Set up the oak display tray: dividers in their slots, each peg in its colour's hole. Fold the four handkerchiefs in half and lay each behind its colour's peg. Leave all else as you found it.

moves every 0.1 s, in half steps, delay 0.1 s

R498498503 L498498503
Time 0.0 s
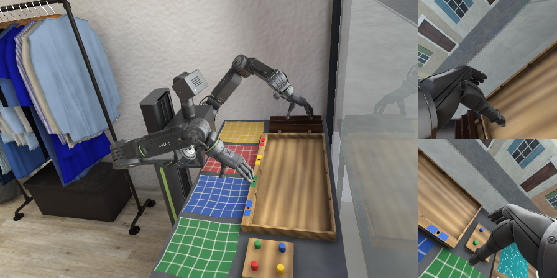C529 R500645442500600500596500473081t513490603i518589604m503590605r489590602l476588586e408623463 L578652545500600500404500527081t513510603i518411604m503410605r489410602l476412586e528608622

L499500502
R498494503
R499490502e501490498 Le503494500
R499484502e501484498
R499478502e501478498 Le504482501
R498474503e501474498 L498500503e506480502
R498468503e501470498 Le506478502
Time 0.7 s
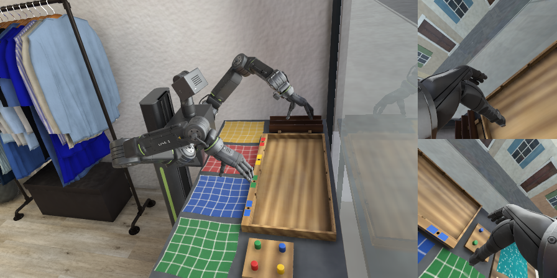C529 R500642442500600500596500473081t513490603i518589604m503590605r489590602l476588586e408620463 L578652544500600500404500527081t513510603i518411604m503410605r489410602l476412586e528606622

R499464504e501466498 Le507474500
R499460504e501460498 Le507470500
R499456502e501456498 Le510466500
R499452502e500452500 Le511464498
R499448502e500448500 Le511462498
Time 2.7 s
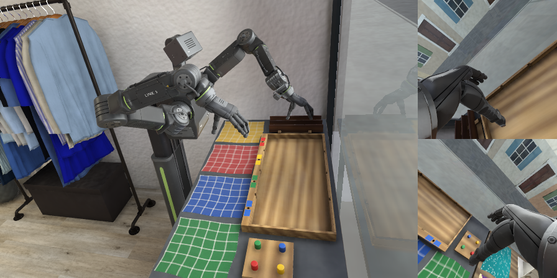C529 R500600442500600500596500473081t513490603i518589604m503590605r489590602l476588586e408578463 L578653544500600500404500527081t513510603i518411604m503410605r489410602l476412586e538576618

R498458503e498454499 L498498503e513474489
R498462503e501462498 Le510478490
R498468503e501468498 Le509484491
R498472503e501474498
R498478503e503478500
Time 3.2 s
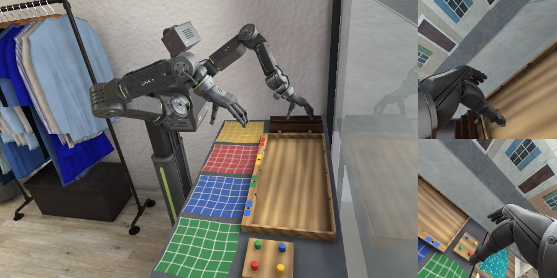C529 R500593442500600500596500473081t513490603i518589604m503590605r489590602l476588586e407570463 L578653544500600500404500527081t513510603i518411604m503410605r489410602l476412586e540572616

R499482504
hold
hold
hold
hold
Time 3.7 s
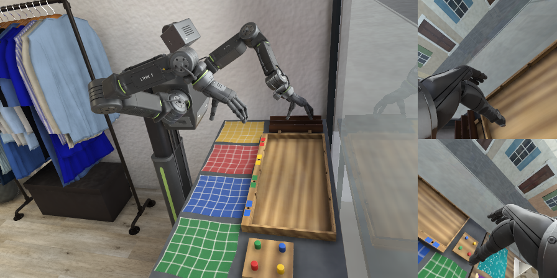C529 R500591442500600500596500473081t513490603i518589604m503590605r489590602l476588586e408569463 L578653544500600500404500527081t513510603i518411604m503410605r489410602l476412586e540571615

L498496503
L496496509 B501500498
L493498520500498500500 B504500494
L491498530500494500500 B507500490
L488500538500492500500 B509500486
L483500547500492500500 B510500483
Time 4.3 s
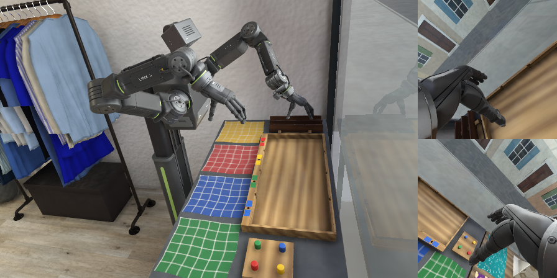C529 R499590440500600500596500470081t513490603i518589604m503590605r489590602l476588586e407568464 L579652544500600500404500527081t513510603i518411604m503410605r489410602l476412586e544570615

L479498556500490500500e492484539 B512500481
L474498563500490500500e490482542 B513500480
L475498566500488500500 B514499479
L476500567500488500500 B514499479
L475500566500488500500 B514500479
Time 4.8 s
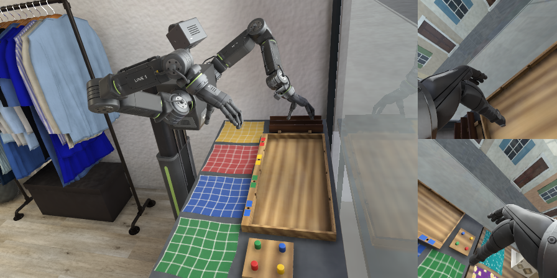C529 R495590434500600500593500463081t513490603i518589604m503590605r489590602l476588586e406568464 L579652543500600500404500528081t513510603i518411604m503410605r489410602l476412586e552567614

L477500562502488501500 B512500480
L478498558502490501500 B511500483
L481498550502492501500 B509500486
L485498541500494500500 B507500489
L491500530 B504500493
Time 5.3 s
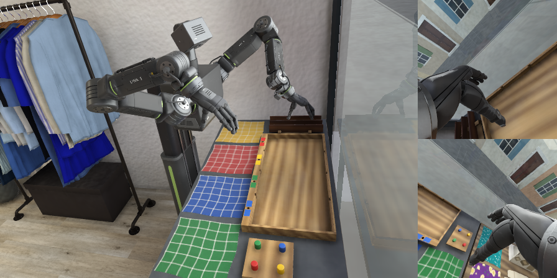C529 R492590430500600500591500458081t513490603i518589604m503590605r489590602l476588586e404568465 L579652544500600500404500527081t513510603i518411604m503410605r489410602l476412586e558566614

hold
R498498503 L496498509
hold
L498498503
hold
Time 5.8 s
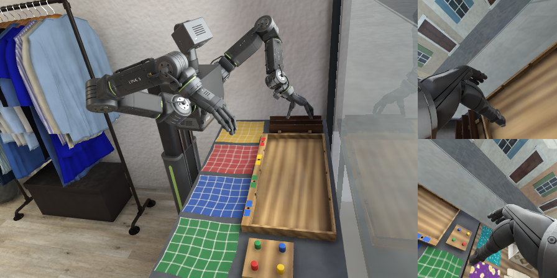C529 R492590429500600500590500457081t513490603i518589604m503590605r489590602l476588586e404568465 L579652546500600500404500527081t513510603i518411604m503410605r489410602l476412586e559566615

hold
hold
hold
L500502510500506500500r500501500
L502506518500512500500t500498501i500502501m500502500r500502500l500501501e508520533
L505510528500518500500t500495501e510530551
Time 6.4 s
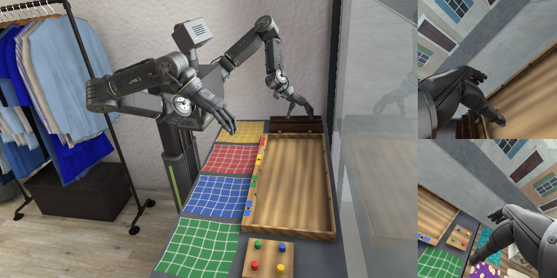C529 R492591429500600500590500457081t513490603i518589604m503590605r489590602l476588586e404568465 L579652546500600500404500528081t513510603i518411604m503411605r489411602l476412586e559567617

L505514534500522500500t500498501m500502500r500502500e510538561
L505516538500526500500t500495501i500502500l500501501e509544570
L504516540500528500500t500490502i500505501m500503500r500503500l500502501e507552576
L504516542498530499500t500499500i500501500m500501500r500502500e502558583
L506518544498530499500t500494501i500504501m500503500r500503500l500502501e497562586
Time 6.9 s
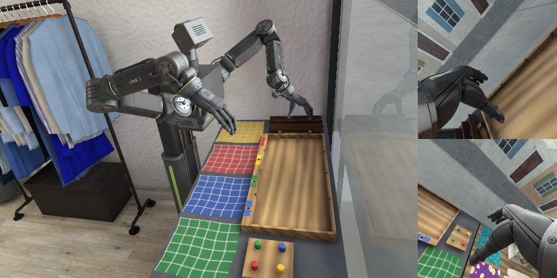C529 R492590429500600500590500457081t513490603i518589604m503590605r489590602l476588586e404568465 L580655552500600500410500544074t513502605i518416605m503414605r490414602l477416588e560576631

L506520546500532500500t500504499i500501500e490564586
L507520549500534500500t500500501i500503500r500503500l500501500e482566586
L505520551500536500500t500487502i500508501m500505500e475564586
L507522552500538500500t500500499i500502499r500503500l500501500e470562582
L506522554500538500500t500503498i500500499e466560574
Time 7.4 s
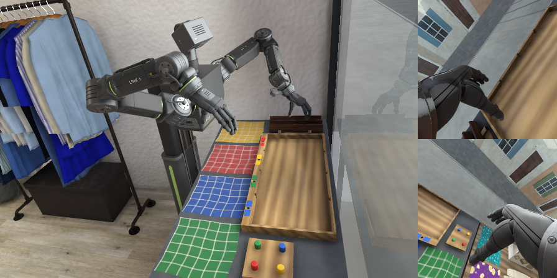C529 R492590429500600500590500457081t513490603i518589604m503590605r489590602l476588586e404568465 L581659561500600500422500563062t513496607i518422606m503419605r490418602l477421590e557589648

L507524555500540500500t500506498i500499499m500503500r500504500l499500500e462560574
L509524556500540500500t500501500i500502500m500501500e460556565
L509524556500540500500t500491501i500507501m500504500r500504500l499500500e458552561
L509524556500540500500t500499500i500502500m500502500r500502500e460548552
L509524556500542500500t500499499i500502500m500504500r500503500l500501500e460544548
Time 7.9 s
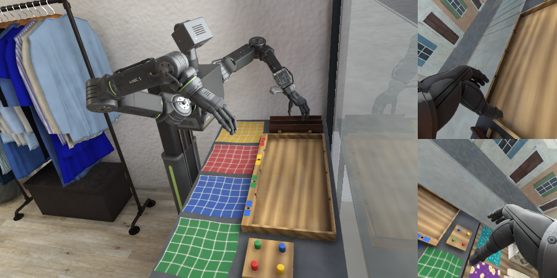C529 R492590430500600500590500457081t513490603i518589604m503590605r489590602l476588586e404568465 L583664572500600500443500582060t513497606i518426606m503423605r490423602l477424591e549600661

L508524557498542499500t500501499e462542539
L508524557498542499500t500498499i500503500m500504500r500504500l500501500e465536534
L507524555498540499500t500498500i500501500m500501500e471530526
L507522555501540498500t500491500i500505500m500503500r500503500l499500499e479522519
L509522553501540498500t500497500i500502500r500502500l499498499e482516514
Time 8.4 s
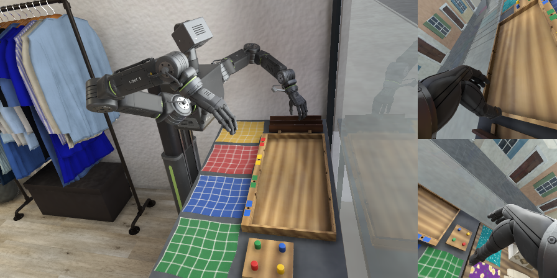C529 R492590430500600500590500457081t513490603i518589604m503590605r489590602l476588586e404568465 L585669583500600499468500595056t513495604i518427605m503427605r490428602l478429593e542607668

L507522552501540498500t500495500i500502500r500503500l499500499
L508520550500540500500t500485498i500508499m500506499l499500499
L507520549500538500500t500497500i500503500m500504500r500503500l499499499
L505520548500536500500t500494500i500504500m500503500l499499498
L506518546500534500500t500504500i500499500m500502500r500503500l499500498
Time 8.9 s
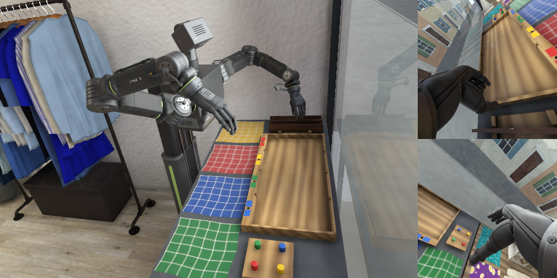C529 R492590430500600500590500457081t513490603i518589604m503590605r489590602l476588586e404568465 L587674593500600500494500600038t513484604i518434605m504433605r490431602l477432594e541609669

L506518544500532500500t500503500m500501500l500501499
L505516541500530500500t500502500i500501500m500502500r500502500l500498499
L505516538500528500500r500502500l500501500
L504516535501526498500t500499500i500502500m500502500r500502500
L504514532501524498500t500496500i500502500m500501500l500502500
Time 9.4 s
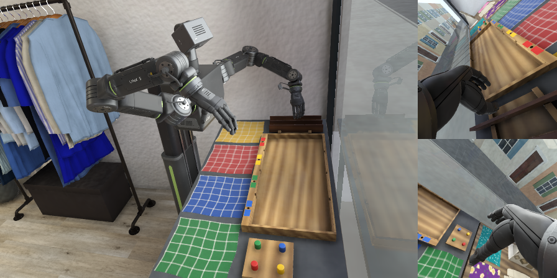C529 R492590430500600500590500457081t513490603i518589604m503590605r489590602l476588586e404568465 L588678601500600499516501599038t513486604i518436605m504435605r490435602l477432592e541609669

L502512528500522500500t500499500i500501500
L500506520t500495500i500503500m500501500l500501500
L500502510500508500500t500501500i500499500
Li500499500
hold
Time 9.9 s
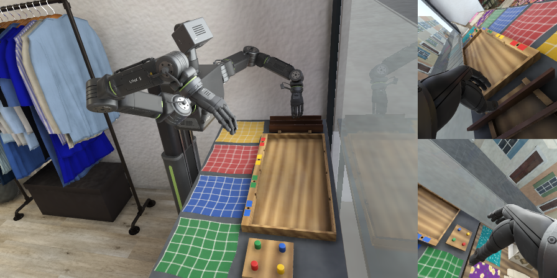C529 R492590430500600500590500457081t513490603i518589604m503590605r489590602l476588586e404568465 L588680606500600499527501596034t513483604i518437605m504437605r490436602l477434592e542610668

Lm500499500
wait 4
L498498503
hold
hold
L497500500
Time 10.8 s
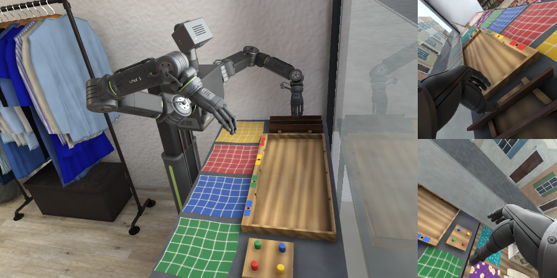C529 R492590430500600500590500457081t513490603i518589604m503590605r489590602l476588586e404568465 L588680606500600499527501596036t513485604i518436605m504436605r490436602l477434592e542610668

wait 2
L500508500t500498500i500501500r500501500l500501500
L503516502t500493499i500504500m500501500r500502500l500502500
L505528504t500499500i500501500m500500501
L506534505t500493499i500504500m500502500r500503500l500503500
L506540505501500498500t500501501i500501500m500502500l500502500
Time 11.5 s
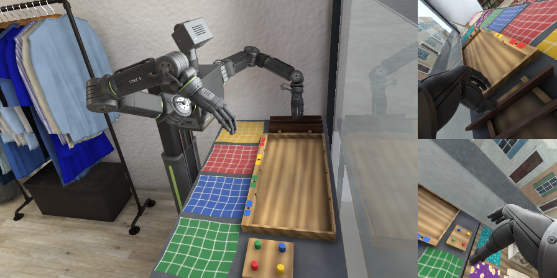C529 R492590430500600500590500457081t513490603i518589604m503590605r489590602l476588586e404568465 L589683606500600499527501596031t513481604i518439605m504436605r490437602l477436592e543610667

L505544504t500499500i500502500r500502500l500502500
L502546504t500493498i500505499m500503499
L500548503t500499500i500501500m499500500
L499546502t500503501i500499500m500502500
L499544502
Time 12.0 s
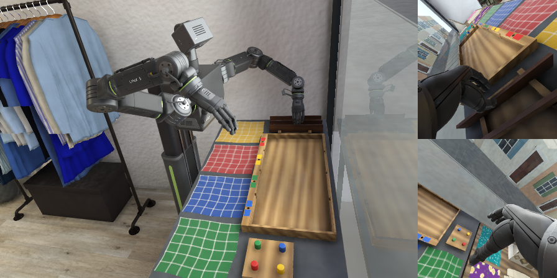C529 R492590430500600500590500457081t513490603i518589604m503590605r489590602l476588586e404568465 L590692607500600500527500596024t513477604i517443605m503439605r490440602l477438592e547612664

L498538499
L497532500
L499520502
hold
hold
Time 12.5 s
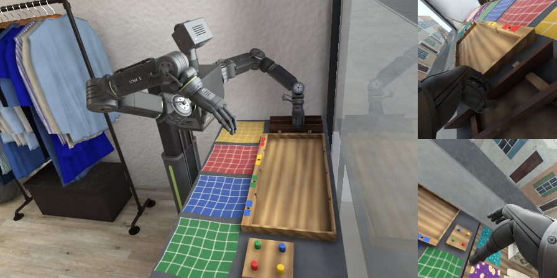C529 R492590430500600500590500457081t513490603i518589604m503590605r489590602l476588586e404568465 L590699607500600500527500596028t513481605i518441605m504441605r490440602l477438592e548614663

hold
hold
Lt500495500i500504500m500504500r500505500l500505500
hold
Lt500495500i500504500m500504500r500505500l500505500
Lt500495500i500504500m500504500r500505500l500506500
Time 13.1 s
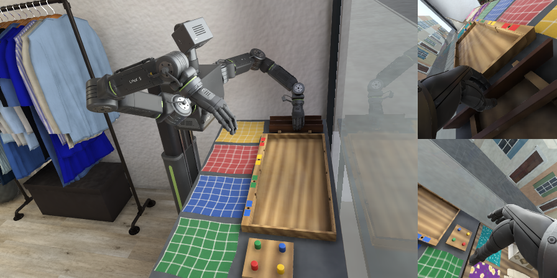C529 R492590430500600500590500457081t513490603i518589604m503590605r489590602l476588586e404568465 L590699607500600500527500596019t513476605i517445605m504445605r490445602l476443592e549614662

Lt500495500i500504500m500504500r500505500l500506500
Lt500495500i500504500m500504500r500505500l501506500
L497500500t500495500i500504500m500504500r500505500l501506500
Lt500495500i500504500m500504500r500505500l500506500
Lt500495500i500504500m500504500r500505500l500505500
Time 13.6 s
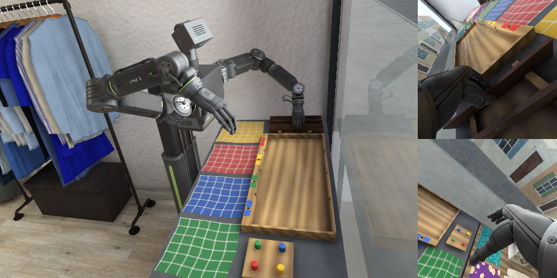C529 R492590430500600500590500457081t513490603i518589604m503590605r489590602l476588586e404568465 L590699607500600500527500596007t513470605i517451605m504451605r490452603l477452592e548614662

Lt500500499i500505500m500505500r500500499l500501500
Li500505500m500505500r500499499
Lt501488496i500503498m500501499r500502499l500502499
Lt503473489i499509495m500503497r500502499l500502499
Lt505462480i499516491m500507495r500503499l501502499
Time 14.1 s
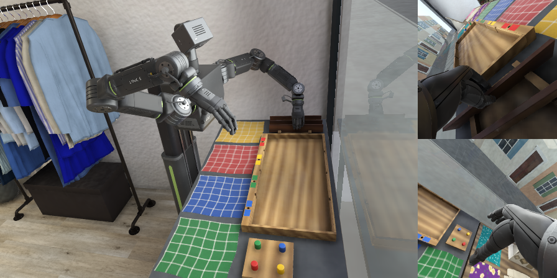C529 R492590430500600500590500457081t513490603i518589604m503590605r489590602l476588586e404568465 L590699607500600500527500596004t513469604i517453605m503453605r489453602l476455592e548614662

Lt505462478i499519490m501510494r501504498l501502499
Lt505464479m501510495
hold
hold
L498482499
L498466499
